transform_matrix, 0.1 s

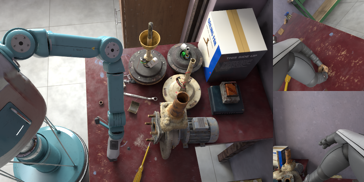R 424 -83 556, -12 79 -60, 81 43 40, 96, tips 15 -12 123, 21 106 124, 4 106 125. L 395 227 15, 0 0 -100, -58 82 0, 7, tips 15 -30 123, 16 -61 124, 7 -43 68. Camera 633 92 1256, -26 32 -91, 78 63 0
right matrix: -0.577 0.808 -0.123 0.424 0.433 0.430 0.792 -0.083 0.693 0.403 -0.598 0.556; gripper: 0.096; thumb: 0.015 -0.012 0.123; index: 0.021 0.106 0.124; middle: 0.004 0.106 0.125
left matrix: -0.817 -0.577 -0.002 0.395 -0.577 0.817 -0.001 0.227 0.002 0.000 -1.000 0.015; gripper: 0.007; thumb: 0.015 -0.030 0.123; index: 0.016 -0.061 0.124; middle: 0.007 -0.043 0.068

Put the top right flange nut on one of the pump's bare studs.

right matrix: -0.576 0.808 -0.123 0.425 0.434 0.430 0.792 -0.083 0.693 0.403 -0.598 0.555
left matrix: -0.819 -0.574 -0.004 0.395 -0.574 0.819 0.003 0.227 0.002 0.005 -1.000 0.022; gripper: 0.000; thumb: 0.016 -0.041 0.120; index: 0.017 -0.051 0.121; middle: 0.007 -0.043 0.065
